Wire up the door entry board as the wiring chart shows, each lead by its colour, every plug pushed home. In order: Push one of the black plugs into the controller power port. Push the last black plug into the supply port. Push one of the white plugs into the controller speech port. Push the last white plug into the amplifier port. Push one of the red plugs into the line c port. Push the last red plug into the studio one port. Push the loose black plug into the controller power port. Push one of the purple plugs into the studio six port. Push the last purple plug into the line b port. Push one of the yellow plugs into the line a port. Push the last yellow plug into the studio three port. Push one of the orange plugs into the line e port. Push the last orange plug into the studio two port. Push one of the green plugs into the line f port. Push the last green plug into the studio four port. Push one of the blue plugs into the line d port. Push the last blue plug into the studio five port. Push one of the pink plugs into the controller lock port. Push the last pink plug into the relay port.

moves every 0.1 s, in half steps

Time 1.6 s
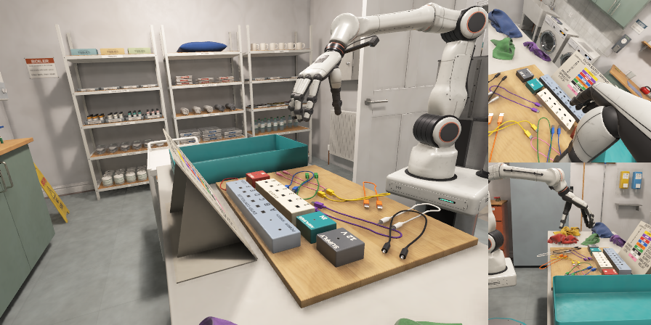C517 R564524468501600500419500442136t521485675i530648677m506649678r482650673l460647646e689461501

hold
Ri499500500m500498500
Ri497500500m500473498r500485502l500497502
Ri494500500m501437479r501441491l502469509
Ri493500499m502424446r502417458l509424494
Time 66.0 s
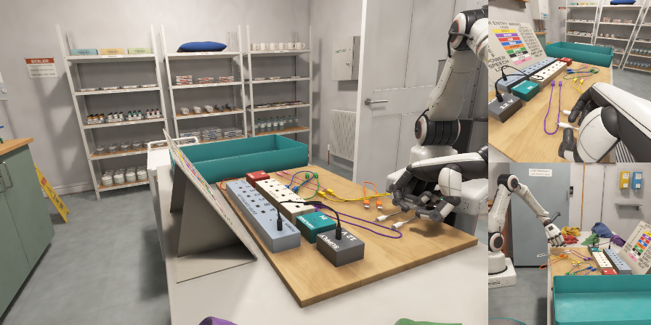C517 R598580397453586481457497590004t525547654i526584656m509562605r486557593l470555584e669470463

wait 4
R499500504
hold
hold
hold
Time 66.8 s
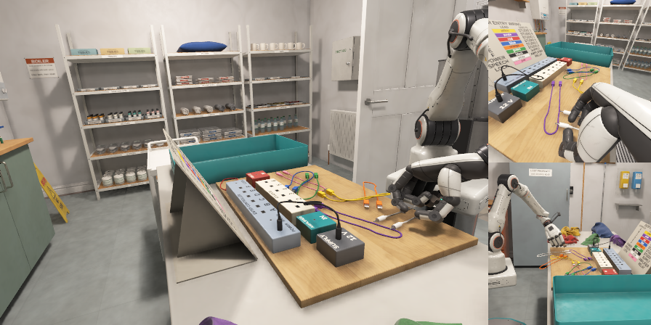C517 R597580397453586481457497590005t525547655i526586657m509562606r486557594l470555585e668470463

R492506506
R483516509
R477526514
R477528514499500502500
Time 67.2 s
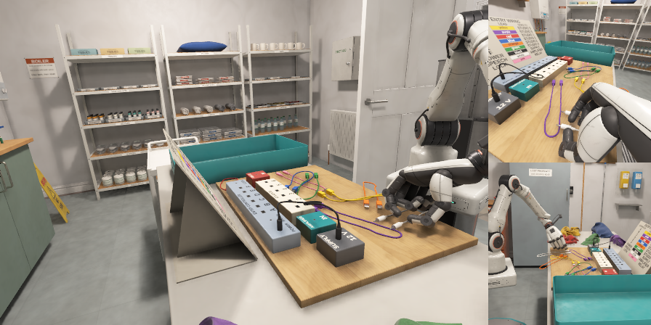C517 R594584398453586481457497590005t525547655i526586657m509562606r486557594l470555585e667471462

R484528510
R494524506
R498520506
R499514504
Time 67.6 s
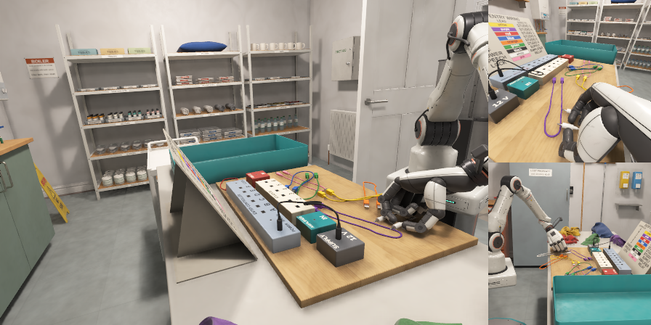C517 R592589399451585481457496590004t525547655i526584656m509562606r486557594l470555585e666472459

R499514504t499504500i499498501
Rt500506500i500497501
R499512504499500498500t500505500i500497501
Rt500504500i500497501
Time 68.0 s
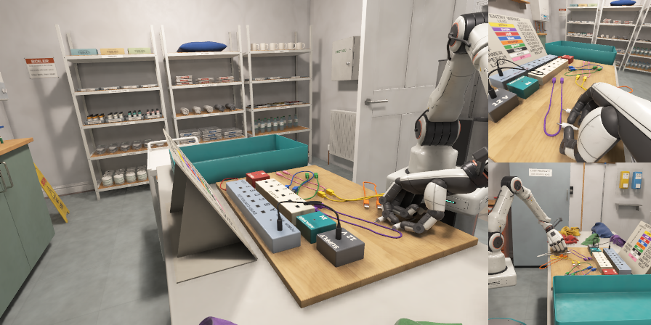C517 R592589399451585482457494590000t525552655i527579656m509562606r486557594l470555585e665473458

Rt500503498i500498499m500500499r500500499l501500499
Rt501511494i501491495m500500496r500501496l501501497
Rt502519490i503484490m500499495r500500496l501501496
Rt503521488i504482488m500500495r500500496l501501496
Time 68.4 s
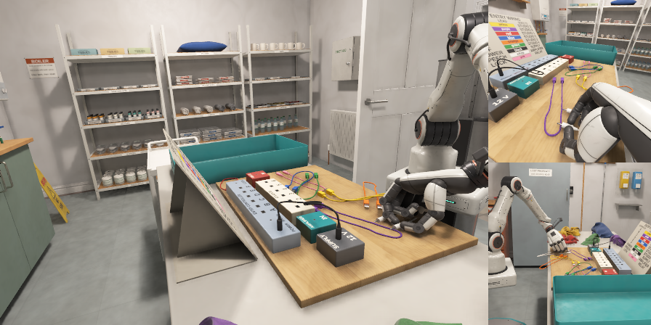C517 R592589399451586482457495590000t525553654i526578655m509562601r486557590l470556581e665473458

Rt502523488i504481488m500500495r500500496l501501496
R500498506m500500496r500500496
R500488506m500500496r500501496l500501497
R499476504i504480487m500500496r500501496l500500497
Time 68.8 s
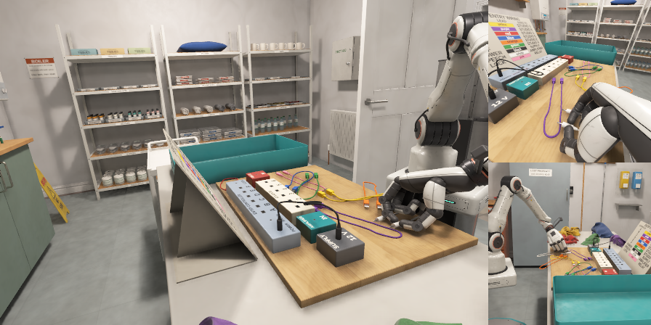C517 R592588400452586482457495590000t525554655i526579656m509562596r486557586l470557578e666472459

R500466500t502517491i504483490m500500496r499501496l500501497
R500472500t501513493i502486492m500500496r499501496l500501497
R499478502t500509496i502490495m500501496r499501496l500501497
Rm500501497r500501497l500501497
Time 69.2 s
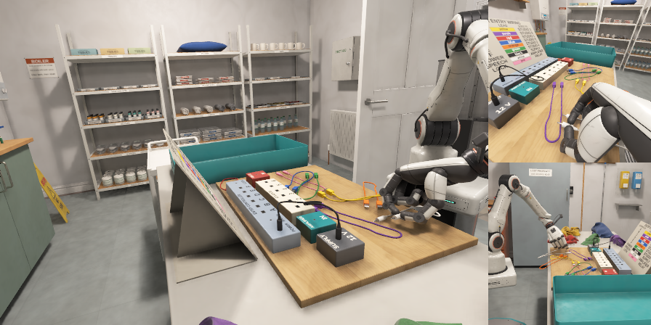C517 R592583400452586481457496590000t525553655i526579656m509562591r486558581l469559573e667470462

Rm500502498r500502498
hold
hold
R496486501502498501500
R487472500506494500500
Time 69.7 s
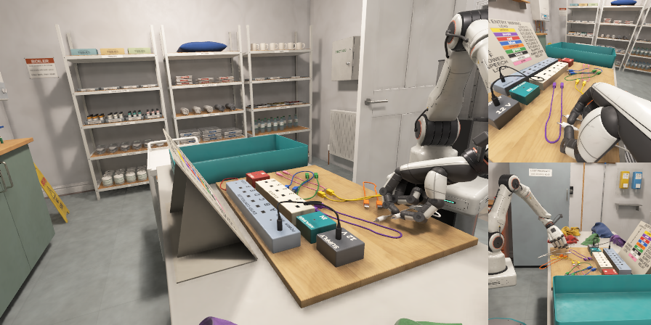C517 R592582400452586481457496590000t525553655i526579657m509564589r486560579l469559572e667470463

R475462501511488497500t500510495i502489494r499501500l500500501
R465458500518482497500
R453454498524476497500t501512494i503487492
R442456499530470497500t501515492i503485490
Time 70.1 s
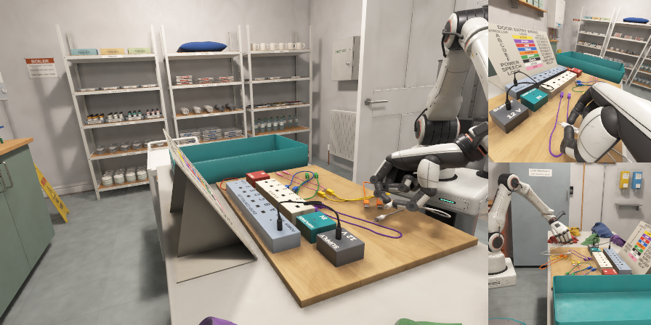C517 R585573399457589487445485582000t525553655i526579656m509564589r485561579l468559572e666469465

R434458499535468496500t502517491i504483489
R432460498539466497500t502519490i504481488
R430464497541464496500t502521488i504479486
R434468499539466497500i505479486
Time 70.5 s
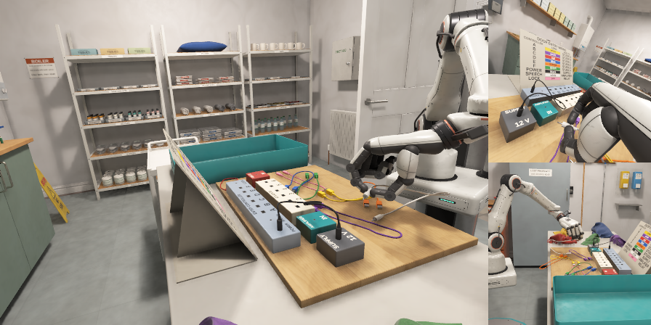C517 R570565399463593503424468557000t525554655i527579656m509564589r485561579l468559572e662470465

R434470499539466497500
R434472499542464498500
R434478499542464498500
R435482499540466498500
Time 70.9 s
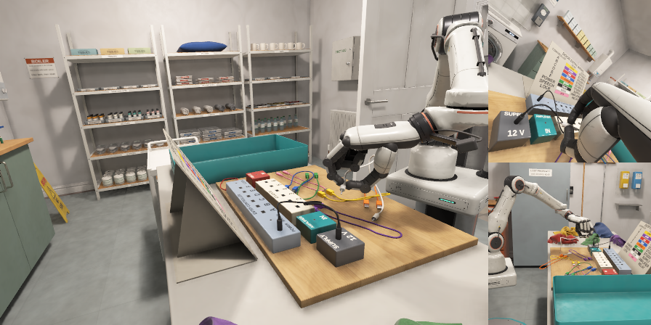C517 R555559400464590523412459524000t524554655i526579656m509564589r485561579l468559572e657472463

R434486499543466496500
R436488497543466496500
R438494498545466497500
R438496498543466496500
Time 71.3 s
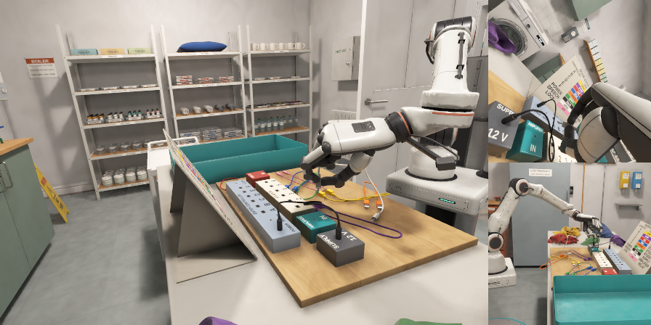C517 R540556400460581543409462487000t524554655i526579656m509564589r485561579l468559572e651475460

R435500499545466497500
R437504500545468497500
R439510500543468496500
R442512499542468498500
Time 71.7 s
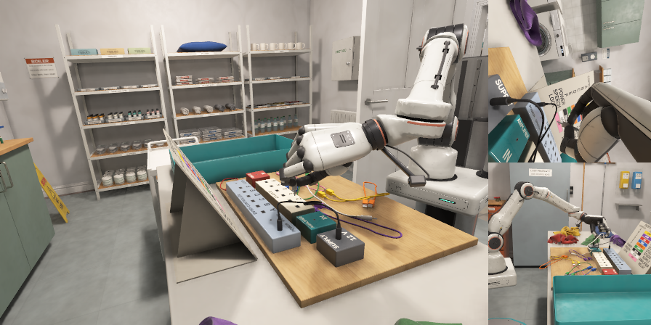C517 R526556400451564559414477454000t524554655i526579656m509564589r485561579l468559572e644480457

R446516500540470498500
R452520500536474498500
R464528502525480499500
R477534501517484499500
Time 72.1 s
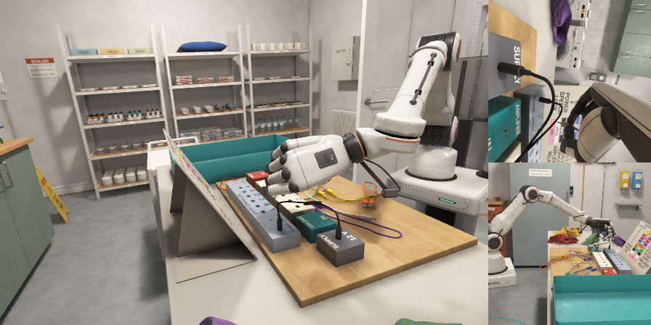C517 R514559401441549565424494435000t524554655i526579656m509564589r485561579l468559572e639485454

R485538502511490499500t502520489i505479485r500501500
R493534502504494501500
R500526500t502518490i505480486
R502518501t501514493i503484489m500500499r500501498l501500499
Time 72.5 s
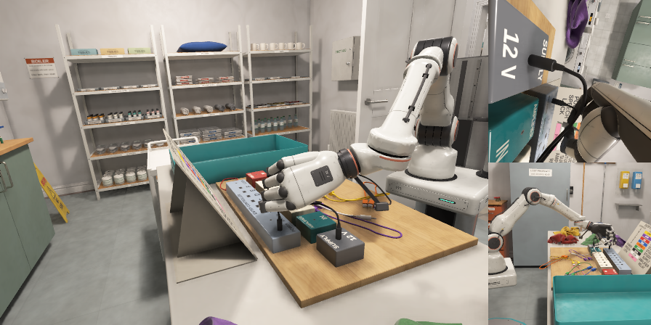C517 R512567401438545564427498431000t524554655i526579656m509564589r485561579l468560572e636488453

R502508501500500500500t501510496i503488492m500501498l500501498
Rt499508496i498490493m500500499l500500499
Rt501508496i494492495r499500500l501500500
Rt503510495i500488492m500499501r500500501
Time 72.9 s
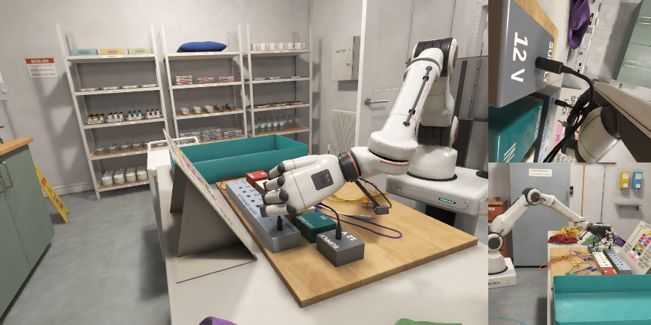C517 R512568400438545564427498431000t522553654i526579656m509565587r485562578l468560571e636488452

Rt503508497i502490494l501500501
hold
R499502504502500499500m500500501
R499506504505500497500
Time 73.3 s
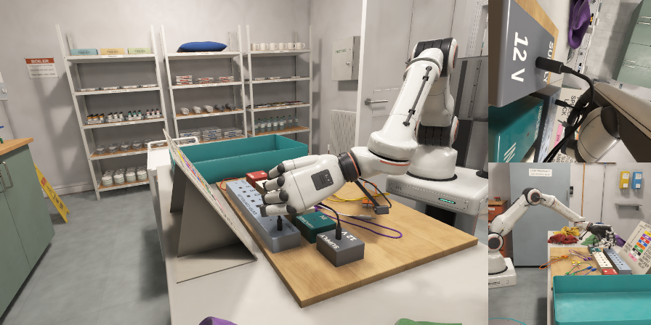C517 R512568400438545564427498431000t523553654i527579656m509564588r486562579l468560572e636489452

R499510504506500500500
R501510502504500499500
R501508502t502511495i501491495
R499504502
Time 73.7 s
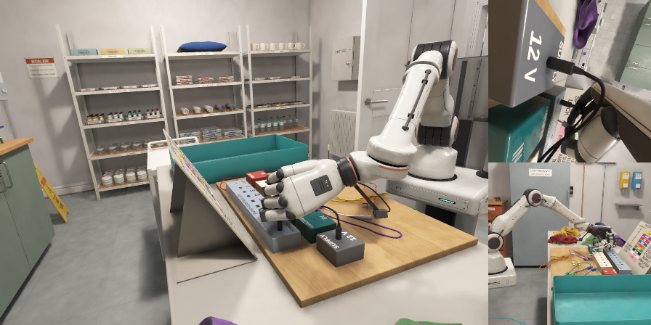C517 R512571401439543566427502431000t523553654i526579656m509564589r486562579l468560572e635490451

R499506502
R501508502
R501508502
R501508502t503511495i502490495
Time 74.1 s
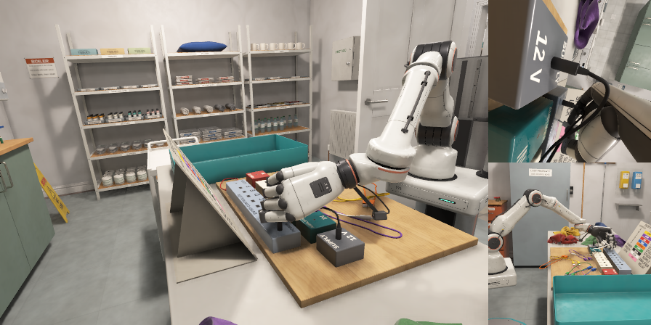C517 R512572401439543566427502431000t523553654i526579656m509564589r486562579l468560572e634490451

Rt504514493i503487493
Rt504516492i503485492
R503508503502500501500t504518491i503483490
R503508503t505520489i503481488
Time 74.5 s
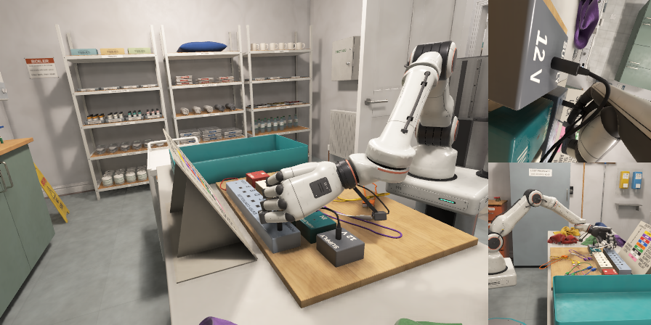C517 R511572401438543566427501431000t522554654i527579657m509564589r486562579l468560572e634491451

Rt505522488i504479487
hold
R503498503
R503486503i504478487
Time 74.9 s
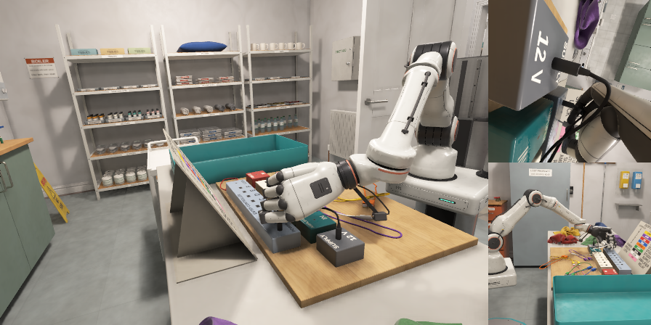C517 R512572401438543566427502431000t522554654i526579657m509564589r486562579l468560572e635491451

R501486502
Rt505519490i504481489m500500499
Rt504515492i503485491m500501498r499501498l500500499
R501496502t503511495i502489494
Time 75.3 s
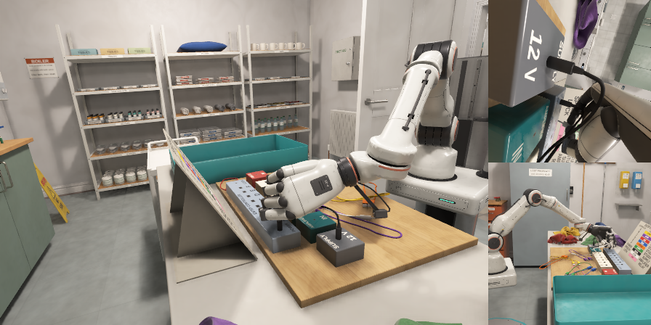C517 R512570401438543566427502431000t522554654i526579657m509564588r486562579l468560572e635490451

Rr500500499
Rt503511495m500500501r500500501l501500501
hold
R499498502
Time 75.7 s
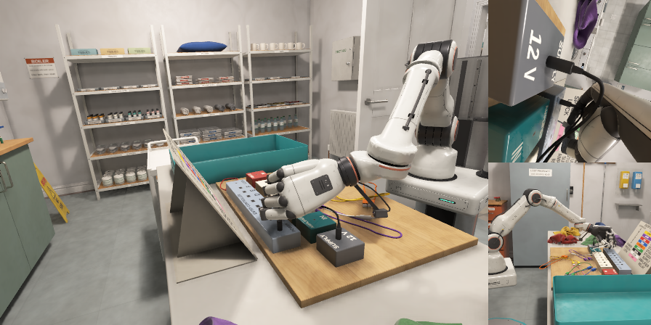C517 R512570401438543566427502431000t523554655i526579657m509565588r486562578l468560571e635490451

hold
R499498502498500501500
R499498504497500503500
R499500504
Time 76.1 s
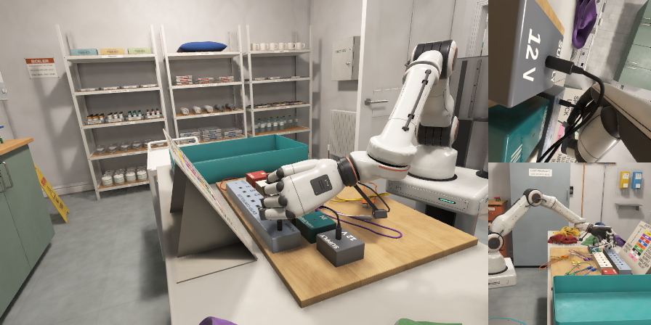C517 R511570401438543566427500431000t523554655i526579657m509565588r485562579l468560572e635490451

R501502502
R502504501
R501506502
R499506502
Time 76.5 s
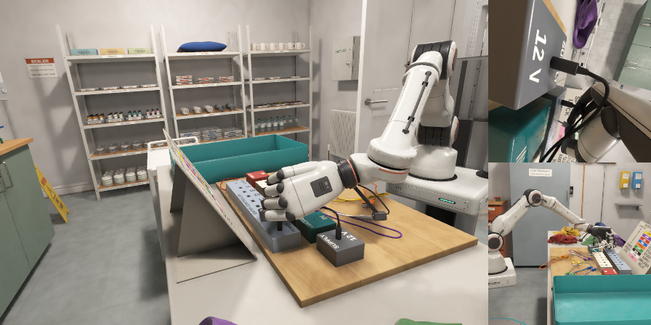C517 R512571401438543566427500431000t523554655i526579657m509565588r485562579l468560572e635490451

R499508502
R501508502
Rt504513494i503488493m500499501r500499500l501499500
Rt504515492i503485491
